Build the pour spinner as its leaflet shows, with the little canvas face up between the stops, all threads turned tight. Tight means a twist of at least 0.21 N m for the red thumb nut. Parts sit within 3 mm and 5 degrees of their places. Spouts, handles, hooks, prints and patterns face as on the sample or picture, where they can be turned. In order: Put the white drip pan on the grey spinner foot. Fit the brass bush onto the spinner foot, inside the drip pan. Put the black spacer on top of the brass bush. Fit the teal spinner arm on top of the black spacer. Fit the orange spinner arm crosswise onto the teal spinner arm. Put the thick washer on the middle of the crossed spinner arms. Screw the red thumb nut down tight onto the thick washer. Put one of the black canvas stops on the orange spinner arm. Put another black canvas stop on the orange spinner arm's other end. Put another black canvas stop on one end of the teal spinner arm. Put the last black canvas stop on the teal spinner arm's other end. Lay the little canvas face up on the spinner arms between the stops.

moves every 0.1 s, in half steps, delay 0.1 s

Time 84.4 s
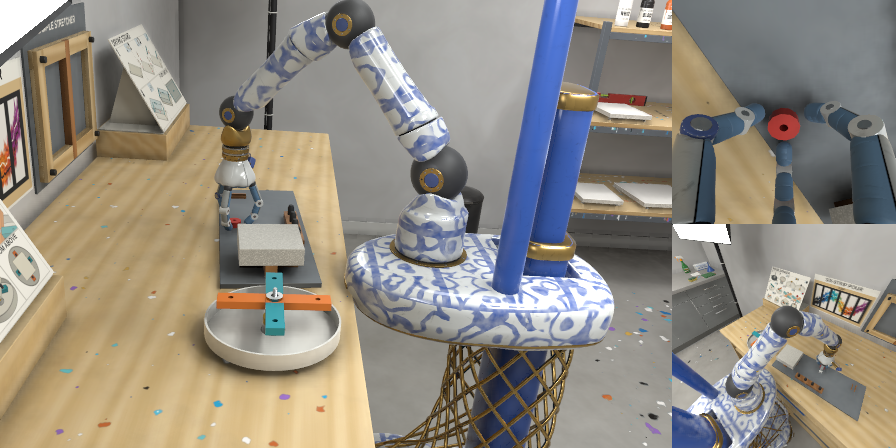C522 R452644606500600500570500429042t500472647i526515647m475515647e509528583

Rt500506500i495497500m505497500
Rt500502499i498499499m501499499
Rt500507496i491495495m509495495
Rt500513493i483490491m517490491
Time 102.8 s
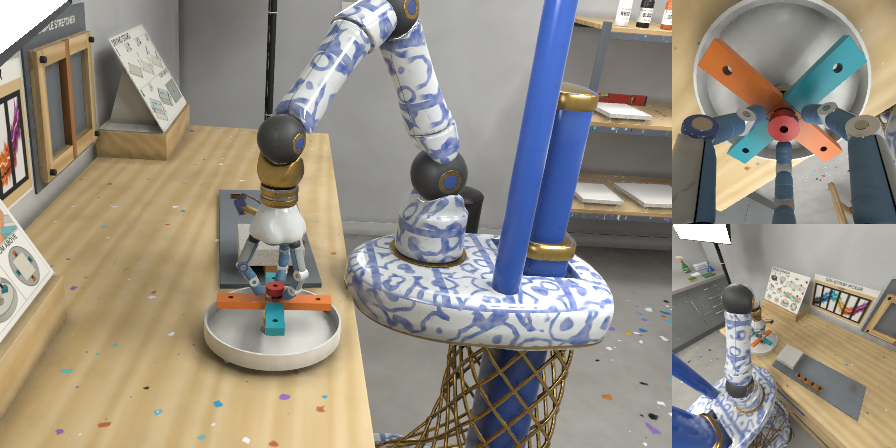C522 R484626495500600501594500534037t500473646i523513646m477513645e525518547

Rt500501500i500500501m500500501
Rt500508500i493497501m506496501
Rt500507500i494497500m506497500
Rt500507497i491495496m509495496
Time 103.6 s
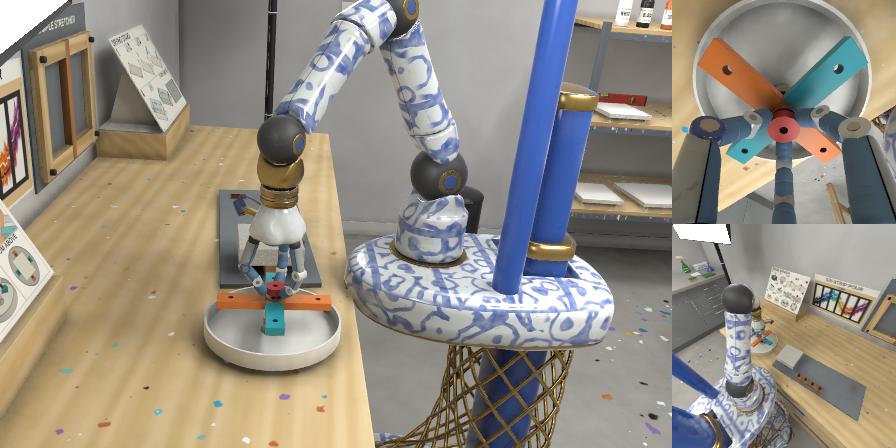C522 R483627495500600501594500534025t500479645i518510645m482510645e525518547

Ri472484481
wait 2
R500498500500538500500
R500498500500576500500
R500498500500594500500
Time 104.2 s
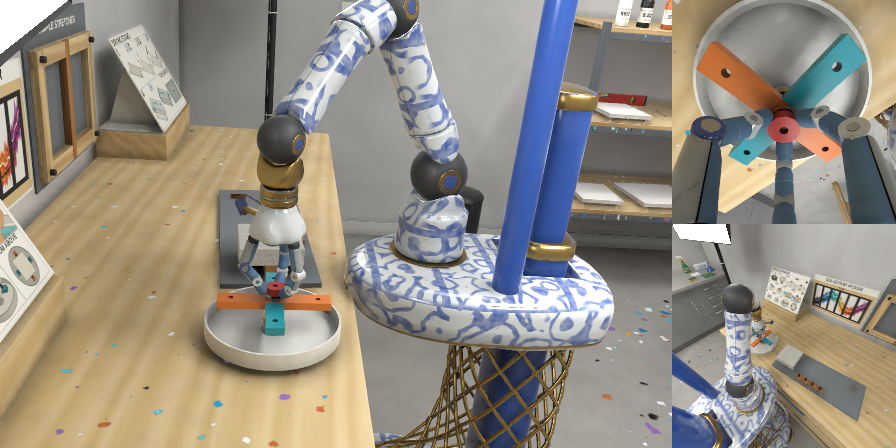C522 R483627495500600501597500522025t500480645i518511645m482511645e525518546

R500498500500604500500
R500498500500608500500
R500498500500610500500
R500498500502608499500
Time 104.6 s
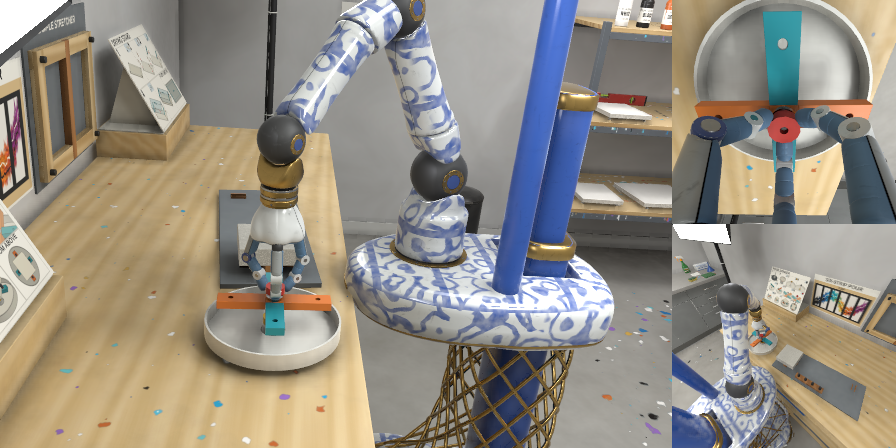C522 R483627495500600500585500448025t500480645i518510645m483511645e528517544

R500498500502608499500
R500498500500610500500
R500498500500608500500m526483482
R500498500502610499500
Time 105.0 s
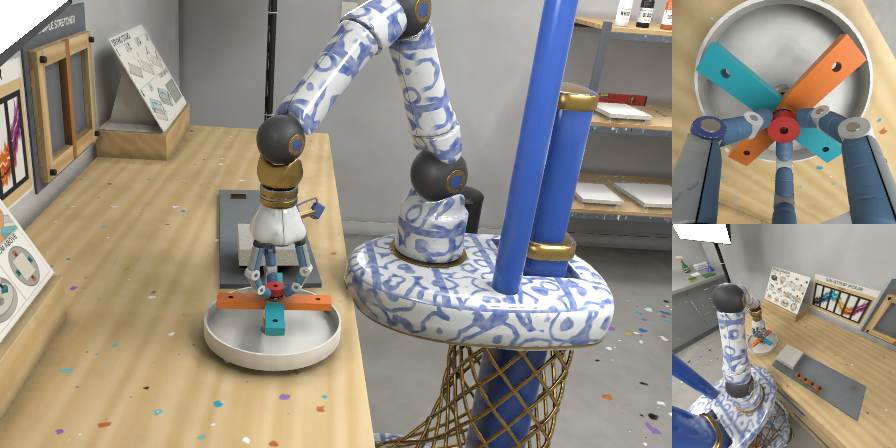C522 R483627495500600500519500402025t500480645i518510645m483511645e530517542

R500498500502608499500
R501498502501610502500
R501498502501610502500
R500498500500610500500
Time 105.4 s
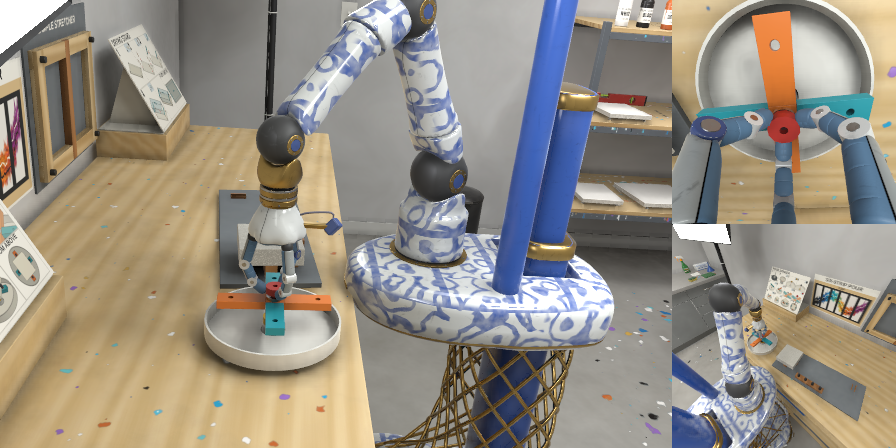C522 R483627495500600500440500420025t500480645i517511645m482510645e532517540

R500498500500610500500
R501498502500608500500i474483481m527484481
R501498502502610499500e513500484
R501498502502610499500
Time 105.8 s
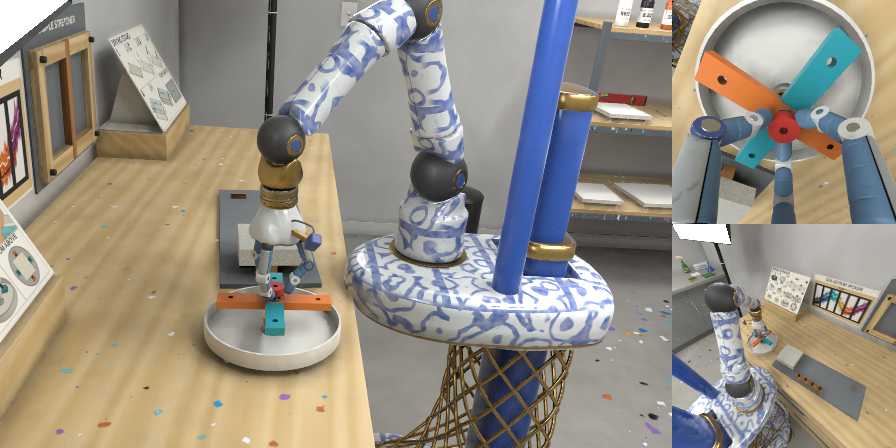C522 R483627495500600500400500491025t500480645i517511645m482510645e534517538

R500500500500610500500
R501500502501610502500
R501498502503608500500
R500500500502608499500
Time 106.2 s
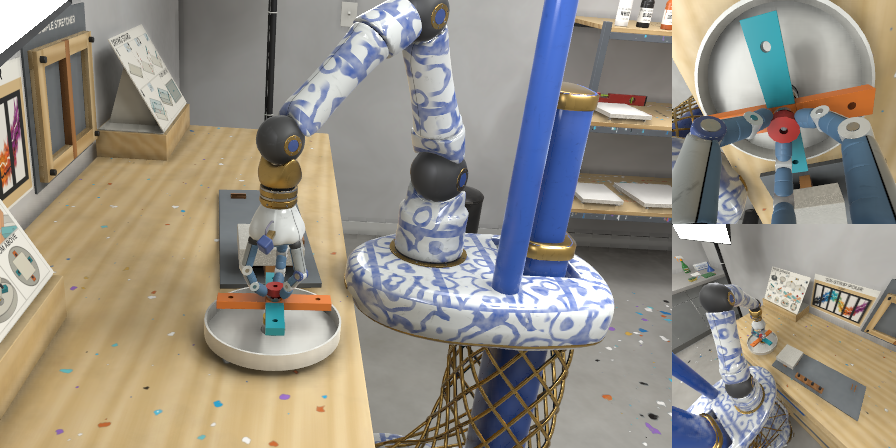C522 R483627495500600500427500568025t500479645i517510645m482510645e536517534

R500500500500608500500
R501498502501608502500
R501500502501608502500t500518491i479487487m521487487
R500500500500600500500t500506498i492495497m508495497
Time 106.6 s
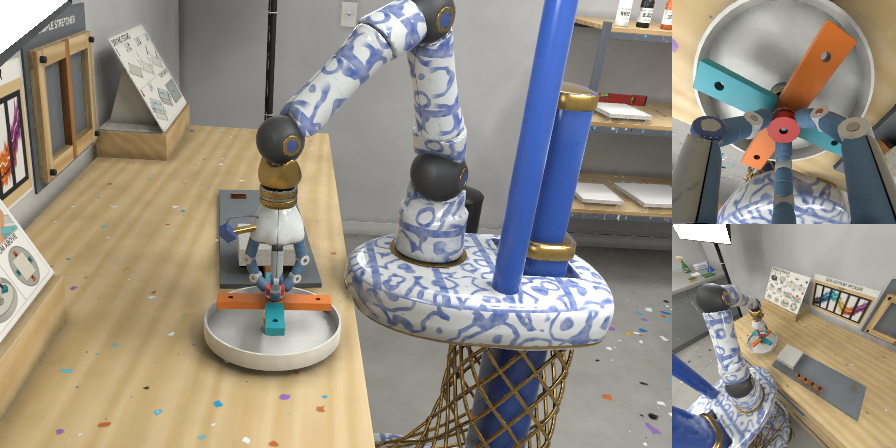C522 R483627495500600500501500600025t500479645i517510645m482510645e539517532

R500500500502586499500t500499500i501500500m499500500
R500500500502552499500t500499500i501500500m499501500
R500500500500510500500t500499500i501501500m499501500
R500500500500464500500t500498500i501501500m498500500
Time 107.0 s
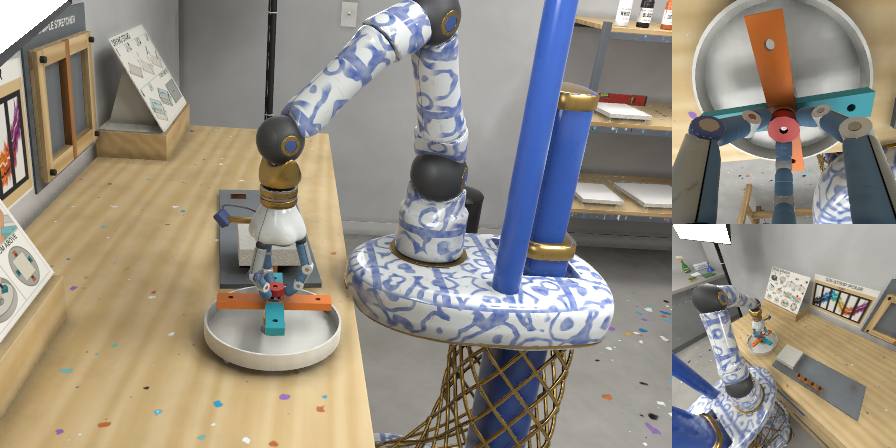C522 R483627495500600500558500582029t500477646i520511646m481511645e540518530

R500500500500428500500t500494500i505503500m495502500
R500500500498406501500t500492500i507504500m494504500
R500500500498396501500m494504501
R500498500500392500500t500497501i504502501
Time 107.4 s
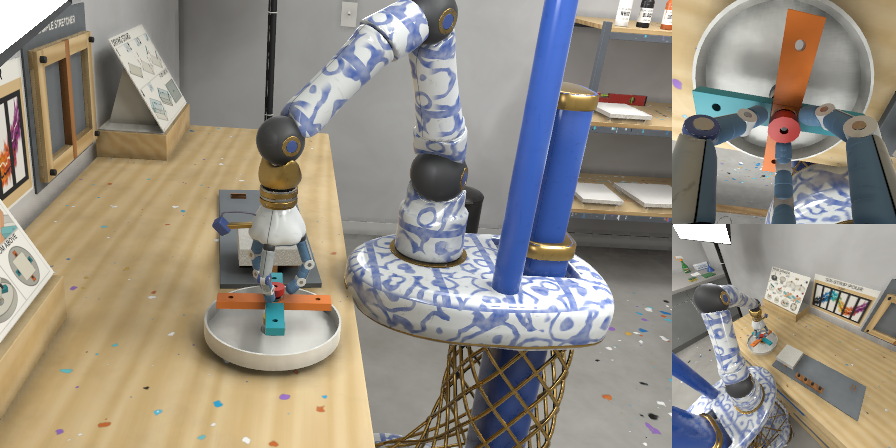C522 R483627495500600500514500599038t500472646i523513646m477513645e539517532

R498498501499390498500
R500500503499390498500
R501500502500392500500
R500498500498392501500
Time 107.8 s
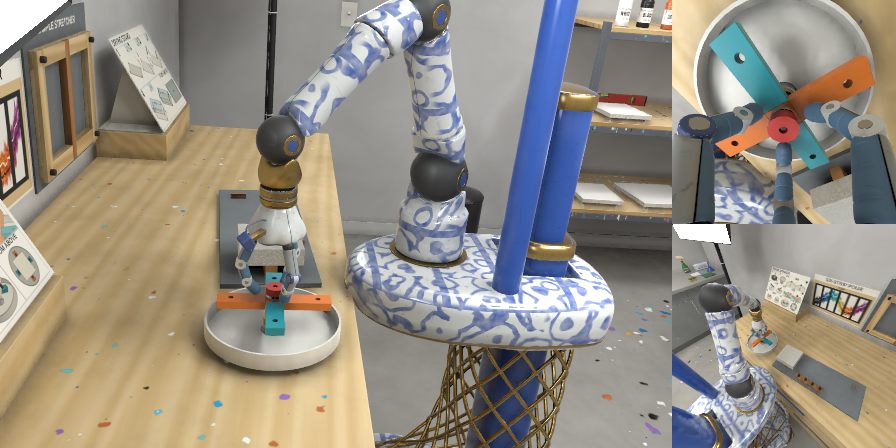C522 R483627495500600500437500578046t500469647i527516647m473515646e536517535

R500498500497392500500
R500500500499390498500
R500500500500390500500
R500500500500392500500e495502504
